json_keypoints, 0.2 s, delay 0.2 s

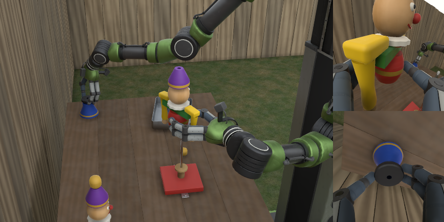R 585 -644 77, 22 7 -97, -25 97 1, 45, tips 0 -31 145, 12 31 146, -12 31 146. L 505 75 371, 60 -80 -1, -80 -60 0, 47, tips 0 33 145, 12 -32 146, -12 -32 146. Base. Camera 936 952 991, -35 -78 -52, -91 41 0
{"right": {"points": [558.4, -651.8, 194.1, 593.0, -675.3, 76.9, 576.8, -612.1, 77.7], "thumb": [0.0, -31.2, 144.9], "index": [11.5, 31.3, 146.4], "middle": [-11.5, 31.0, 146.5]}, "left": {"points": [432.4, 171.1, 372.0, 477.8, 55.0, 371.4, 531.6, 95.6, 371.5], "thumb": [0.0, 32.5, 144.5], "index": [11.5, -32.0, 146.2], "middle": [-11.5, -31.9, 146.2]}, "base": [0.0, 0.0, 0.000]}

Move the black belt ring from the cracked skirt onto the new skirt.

{"right": {"points": [557.5, -651.8, 187.5, 592.7, -677.8, 70.5, 575.4, -609.9, 71.1], "thumb": [0.0, -34.5, 145.0], "index": [11.5, 34.3, 146.4], "middle": [-11.5, 34.0, 146.5]}, "left": {"points": [432.2, 171.2, 372.4, 483.6, 59.6, 371.8, 525.5, 91.2, 371.9], "thumb": [0.0, 12.9, 139.5], "index": [11.5, -15.2, 142.2], "middle": [-11.5, -15.9, 142.3]}, "base": [0.2, 0.0, 0.000]}
